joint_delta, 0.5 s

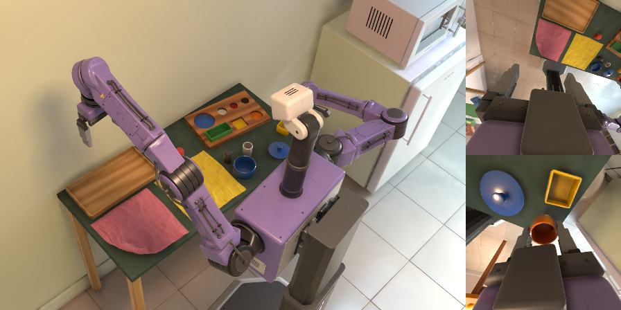R joints 89 116 80 123 -67 -96 7, 299 -504 69, 0 0 -100, 50 -87 0, 52. L joints 153 6 7 39 55 -153 64, 518 276 544, 0 0 -100, 0 -100 0, 94. Torso joints 706. Base. Camera -324 854 1672, 36 -52 -78, -77 -63 7

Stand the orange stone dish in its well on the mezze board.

R505262533315556467653490 L503501500503497503497500 B500500500
